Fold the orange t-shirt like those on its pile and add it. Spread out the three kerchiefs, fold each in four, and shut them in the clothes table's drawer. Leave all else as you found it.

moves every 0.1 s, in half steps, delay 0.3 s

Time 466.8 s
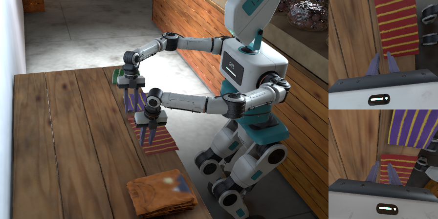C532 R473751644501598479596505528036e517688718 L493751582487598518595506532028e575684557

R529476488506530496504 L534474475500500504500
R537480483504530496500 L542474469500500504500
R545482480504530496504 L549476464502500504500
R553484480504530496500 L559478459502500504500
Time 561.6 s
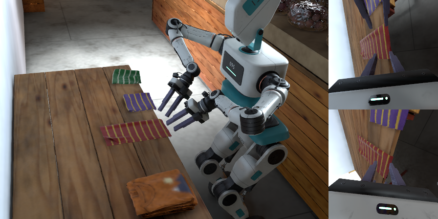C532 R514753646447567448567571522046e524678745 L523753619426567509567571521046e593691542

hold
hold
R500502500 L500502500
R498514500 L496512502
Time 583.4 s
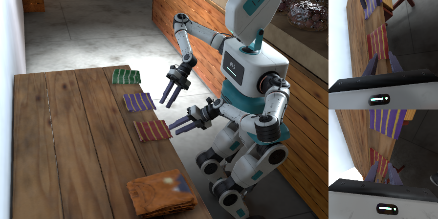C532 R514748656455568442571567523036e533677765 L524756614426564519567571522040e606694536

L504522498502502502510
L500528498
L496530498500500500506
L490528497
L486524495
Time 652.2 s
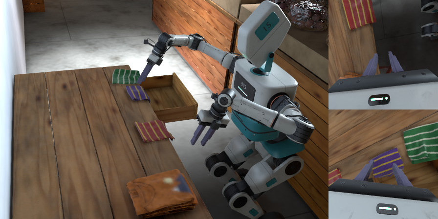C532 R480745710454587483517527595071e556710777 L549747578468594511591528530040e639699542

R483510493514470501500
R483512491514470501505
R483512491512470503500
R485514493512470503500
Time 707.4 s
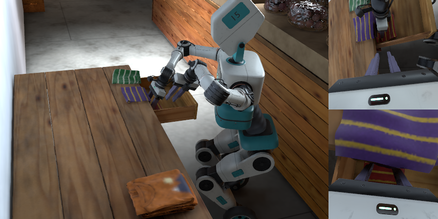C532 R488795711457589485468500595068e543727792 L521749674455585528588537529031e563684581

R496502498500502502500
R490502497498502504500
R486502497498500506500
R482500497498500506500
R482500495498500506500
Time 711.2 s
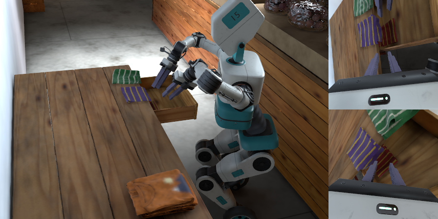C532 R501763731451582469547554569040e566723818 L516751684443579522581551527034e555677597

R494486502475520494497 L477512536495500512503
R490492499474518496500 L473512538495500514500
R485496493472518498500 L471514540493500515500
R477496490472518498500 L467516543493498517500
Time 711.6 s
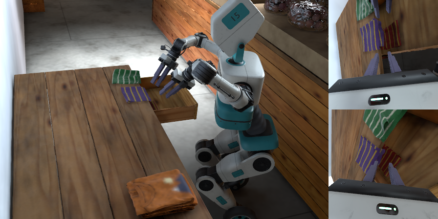C532 R500759731450577461559564549037e571725821 L511753691436575519577559526034e549674611

R473496486474516498500 L465516541493498517500
R481498489484510499500 L478512528
hold
hold
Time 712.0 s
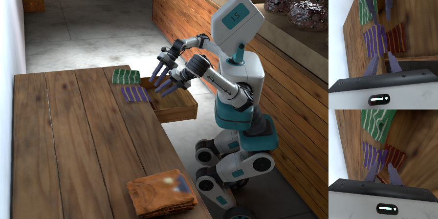C532 R496758730446569453566570527037e573728823 L505756700428568514569569523037e544675627

hold
R485510493500500500503e490496495 L487510493500500502503
R473520486502500500507 L475520486500500502507
R469524484 L471526484
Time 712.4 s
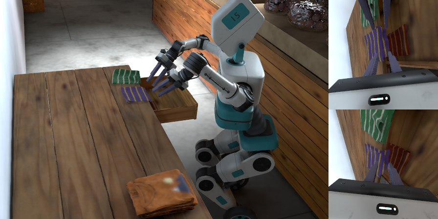C532 R494757729445567451567571522037e573728823 L503757702426566513567570522037e543675629

R473524490500500500505 L473524488500500500509e489512493
R473522494 L475522492e492510497
R475518492 L475516492
R477508492 L475508492
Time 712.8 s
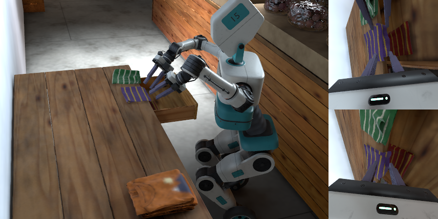C532 R489761726445568451567571522046e568729819 L498761700426566513567571522046e541679627

R479500494500500500494 L479502494500500500494
R486496497 L488496497
R494492498 L494492498
hold
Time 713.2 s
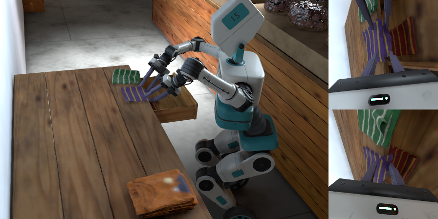C532 R484764724445568451567571522046e565730817 L492764698426566513567571522046e540681625

hold
hold
hold
hold
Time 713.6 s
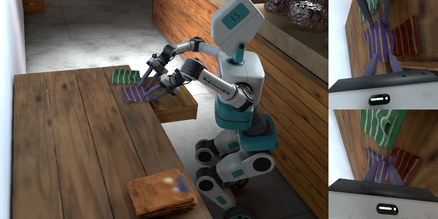C532 R483763724445568451567571522040e564730816 L491763698426566513567571522040e540680624

R496502498500500500503 L496502498
R492502497500500500493 L492502497500502498493
R494498496 L496500498
R500494500500500500482 L502496500500500500482
R504492502 L504492502
R506492502500498500471 L502488500500498502490
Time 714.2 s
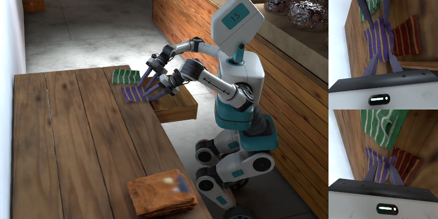C532 R481764724445568451567571522043e563730816 L490764697426566514568570522040e540681623

R502488500 L502490502500500500488
R496488500500500502493 L498490500500500500494
R500494500500500502493 L500494500500500500495
R502496502500500502494
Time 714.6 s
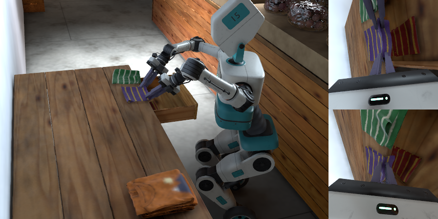C532 R483761724445568451567571523013e564729816 L491761698426566514567571522010e541679623

R500498502500500500494
R500500500500500500494
L500500500500500500490
hold
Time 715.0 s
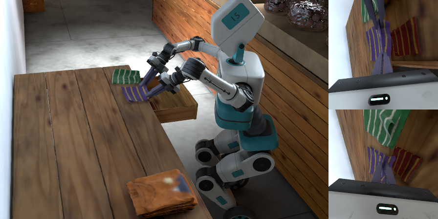C532 R483761724445567451567571523011e564729816 L491760698426566514567571522005e542679623

hold
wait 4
R496488498500500498500 L498490498500500498500
R492476497500502496500 L494478496502500496500
R492468497502502496500 L492470497502500496500
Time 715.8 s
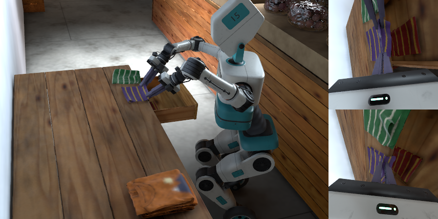C532 R483761724445567451567571523011e564729816 L491760698426566514567571522004e542679623

R494464496502500496500 L492466499e515482491
R494462498 L494462500500498498500
R496462500500500496500 L496460498502498496500
R498458500502500494500 L496458498502500494500
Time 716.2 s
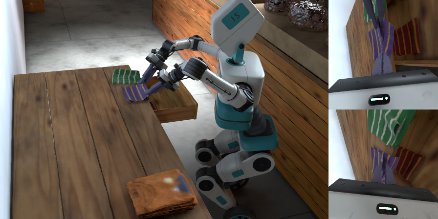C532 R481754723446569452569569523011e561726814 L490755697428567514569569522004e544676620

R498454498502500494500 L498454500502500494500
R498450500502500494500 L500452500502498494500
R500448500501500492500 L498446500501498492500
R500442500501500492500 L500444500501500492500
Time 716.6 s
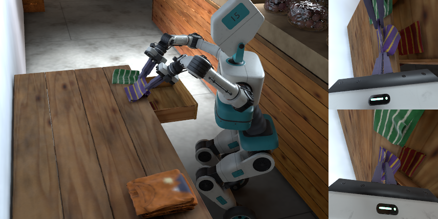C532 R481745723449572452571566523011e558721812 L489745697430570514571566523004e547673617

R500444500501498492500 L500444500502500494500e518484495
R502466500 L500464500500500496500
R500488500
hold
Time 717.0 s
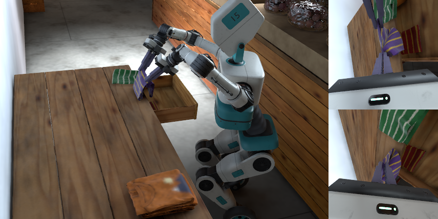C532 R481733723454575452575561525011e555715808 L489733697434574515575562525004e551671615

L500500500
hold
hold
hold
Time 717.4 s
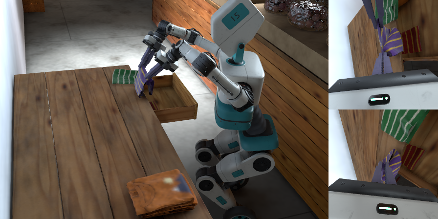C532 R481731723454575452575561525011e555714807 L489732697435574514575561524004e551670615

hold
R502522500498502506500 L500522500500500506500
R504544502497502510500 L502542500499500510500
R506552502497502512500 L504548502497500512500
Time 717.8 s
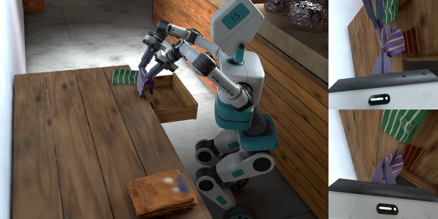C532 R481731723454575452575561525011e555714807 L489732697435574514575561524004e551670615

R506546502497500512500 L506544504497500512500
R508542501497500512500 L510542503497502514500
R510538503497500512500 L510538503497502514500
R510534503495500514500 L510534503497500512500
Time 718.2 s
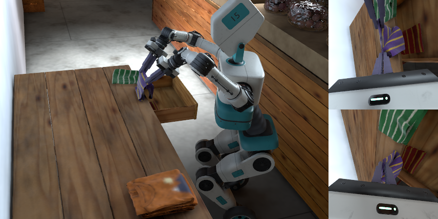C532 R481740723448570452570567523011e558719811 L490740697429569513570567523004e550671617

R510532503495500514500 L510532503495500512500e491500537
R514530505495500512500 L514530505495500514500e491500543
R514526505495500512500 L514526505495500512500e491504541
R508516503 L508516503497500508500e494504525
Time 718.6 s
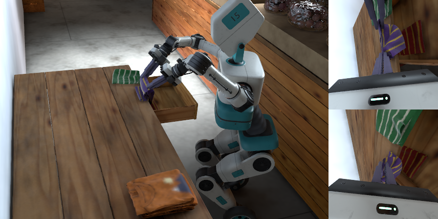C532 R484749724440562450562576520011e566727818 L492749698422561512562576521004e547672624

Le499500508
hold
R500500500
hold
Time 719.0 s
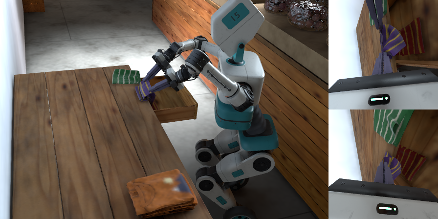C532 R486753725436557448557580518003e570730821 L494752699418556511557580519004e546672630

hold
L500500498
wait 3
R486490495 L484492495
R469480490502500500500 L469482488500498498500
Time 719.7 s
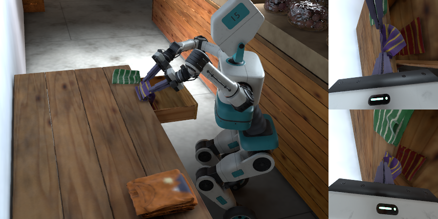C532 R486753725437558448558580518003e570729820 L494752699418556511557580519004e546672630

R463480489 L465482487502500496500
R465484489502500500500 L465486489
R465492491e474492480 L465492489
R465498491e479492484 L465498489
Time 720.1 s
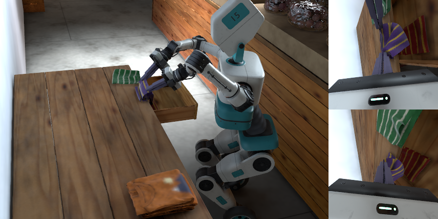C532 R481750723437558449558579519003e565728817 L489750697419557511558579520004e546672625

R465502489500500500500 L465502489
R465504489 L465506487
R465508491 L467508489e494506494
R469512490 L469512490
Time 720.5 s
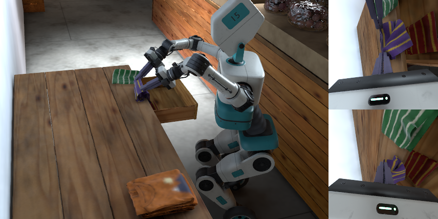C532 R473749721437559449558579520003e560727813 L481749695419557511558579519004e545675622

R480508496 L481508493
L494504496
hold
R500500500
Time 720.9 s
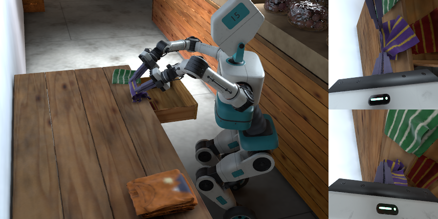C532 R467751719437559449558579520003e557728810 L475751693419557511558579520004e544676621

L500500498500498500510
L498496498
L496492500
L498492500
hold
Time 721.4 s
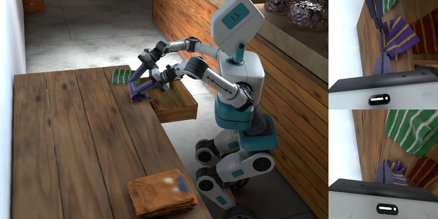C532 R466751719437559449558579520003e556728809 L475751692419557511558579520004e544676620

hold
hold
hold
L502498498498502498500
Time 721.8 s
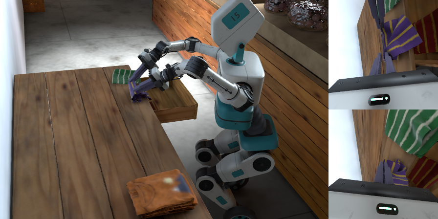C532 R466751719437559449558579520003e556728809 L475750692419557511558579520014e544676620

L506494498
L510492497
L512492497
L512492497
L510494497
hold
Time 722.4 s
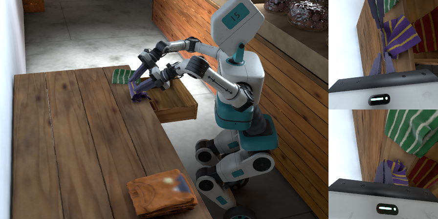C532 R466751719437559449558579520003e556728809 L476749692419558511559579519014e545675619

hold
L500500500
hold
hold
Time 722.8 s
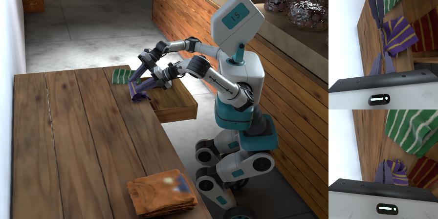C532 R466751719437559449558579520003e556728809 L478748691419558511559579519014e546674619

L498498498
L496496494
L491494493
L490496495
L490500497
L492504497
L492506497
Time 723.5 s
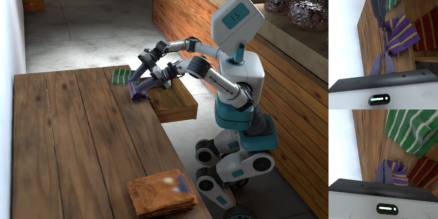C532 R466751719437559449558579520003e556728809 L476747690419558511559579519014e546674617

L492508499
L494506500
hold
hold
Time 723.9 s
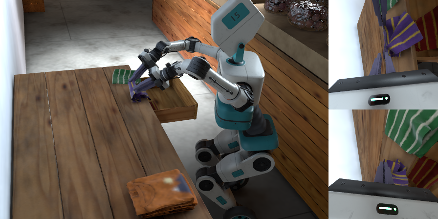C532 R466751719437559449558579520003e556728809 L474748689419558511559579519014e546675617

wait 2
L496500500
L494504500500500500486
hold
L500504502
L502502502
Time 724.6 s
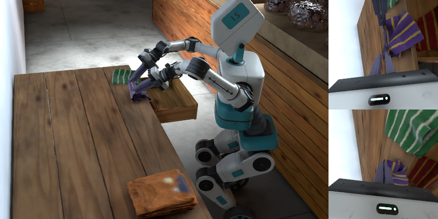C532 R467751719437559449558579520003e556728809 L473748690419558511559579519014e545676617

hold
hold
hold
hold
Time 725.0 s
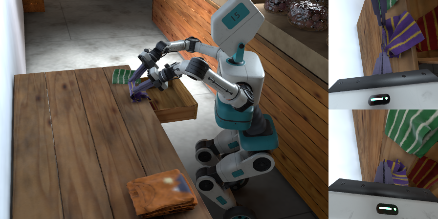C532 R466751719437559449558579520003e556728809 L473749690419558511559579519002e545676618

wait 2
R500488500502500496500 L502492500502500496500
R500476500501500492500 L504482500504500494500e513488491
R500468500501500490500 L506474500503500492500e517484491
R500468502503500490500 L508474501503500492500e515486489
R500466500503500492500 L508470503503500492500
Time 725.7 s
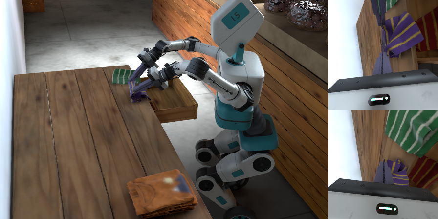C532 R466749719438560449560578520003e556727809 L474748690420559511560577520002e545676617

R502464500503500490500 L510468503503500492500
R504462504503500490500 L510464503503500490500
R508456503501498490500 L512462503503500488500
R514454505501498488500 L514458505503498488500
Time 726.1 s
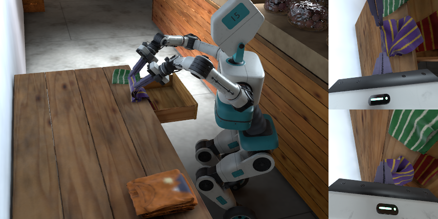C532 R467741719444566451566572522003e552721805 L476741690425564513566572522002e549672614

R518452505503500488500 L517452507503498488500
R523450506503500488500 L521448508501500488500
R523452508503498490500 L521448506501500490500e516484503
R514468505502498494500 L512468505502500494500e512488503
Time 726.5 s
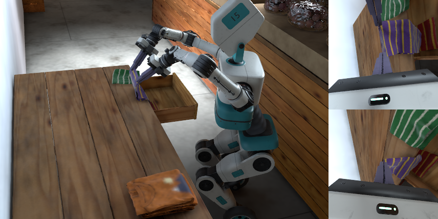C532 R469731720450572451572566523003e550714802 L479731692431571514572566524002e552670613

R504488502 L504490502
hold
hold
hold
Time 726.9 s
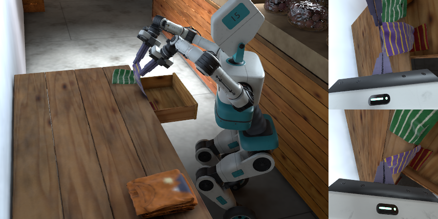C532 R473724721454575452575562525003e550710800 L482724692434574515575562524002e554668613

hold
hold
hold
hold
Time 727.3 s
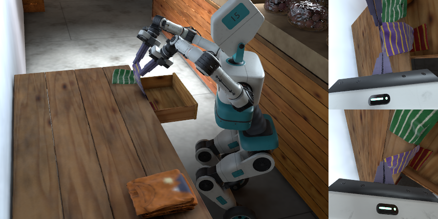C532 R472724721454575452575562525003e550710800 L482724693434574515575562524002e554668613

hold
hold
hold
hold
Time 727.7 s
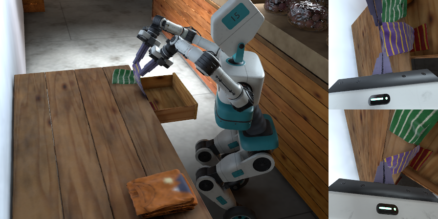C532 R472724721454575452575562525003e550710800 L482724692434574515575562524002e554668613

R508474503502502496500 L508474503502498496500
R519450509505502492500 L517448509501498492500
R527442510505502492500 L525442512501498490500
R527454510505500490500 L529452514501500488500
R531466512505500490500 L531464516503500488500
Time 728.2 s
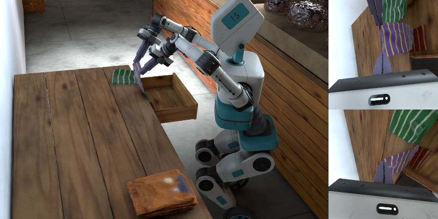C532 R474720722455576453576560525003e550708800 L483720693436575515576560526002e555667613

R535474513505502490500 L535476515503498488500
R543484517505502488500 L543484517503500488500
R550490520507500485500 L550490520505500486500
R558492520507500483500 L556492522507500483500
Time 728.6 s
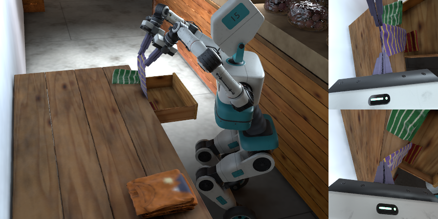C532 R481710725462582457581552527003e550699797 L490710696443581516581552527002e557664617

R562492521507500483500 L562494521507500483500e510490503
R564494523507500483500 L564496521507500483500e512490503
R564496523507500483500 L564496521507500483500
R560500519507500483500 L560500521505502484500
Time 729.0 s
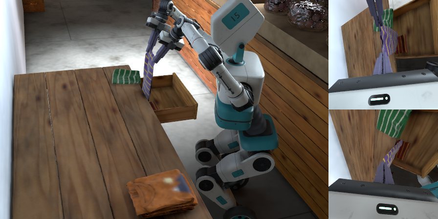C532 R493708729471587461586541528003e553696798 L503708701452586520586541529002e558663618

R558502520507500483500e521480514 L558502520505502484500
R558504520505500482500e525476516 L558504518507500481500
R558506518505500482500e523480514 L558506518507500481500
R553510516506500479500e523482512 L554510518507500481500
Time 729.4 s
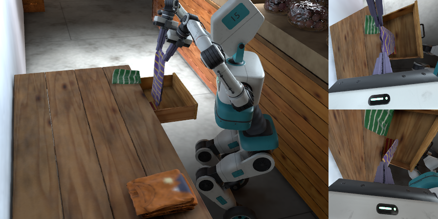C532 R507708734481592466591529530003e557694802 L516708706463590524591529530002e560662618

R551510516506500479500e523482510 L552512518507500481500
R547510514507500481500e521484510 L547510516507500481500
R543510515505500484500e519484509 L541510513505500482500
R537510511505500486500e521486508 L537510511505500486500
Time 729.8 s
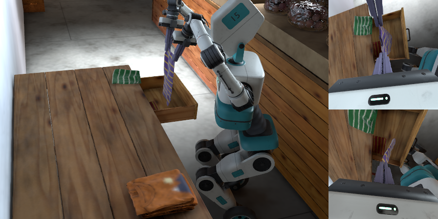C532 R519710738495595469594515530003e562689805 L528710710475593528594515532002e559662618

R533510509503500488500e515492507 L533510511503502490500
R531508510503500490500 L529508510503500492500
R527508510503500492500 L527510510503500490500
R525510508503500492500 L525510508503500490500
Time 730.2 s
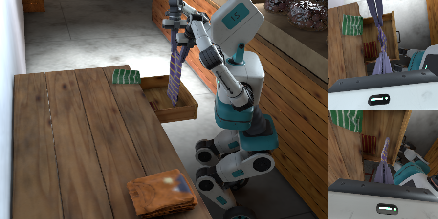C532 R527712740505596473595504531003e566687807 L536712712485594531595504532002e558663618

R523510506501498490500 L523510506503500492500
R519510507501498490500 L519510507503500492500
R514508505503500492500 L514508505501500492500
R508506503 L508504503502500494500
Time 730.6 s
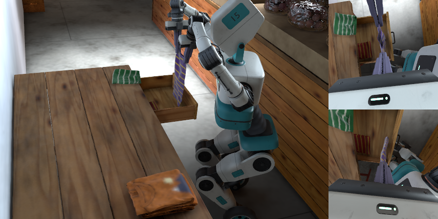C532 R533714742511596475595497531003e567688808 L542714714492594534595497532002e557663618

hold
hold
hold
hold
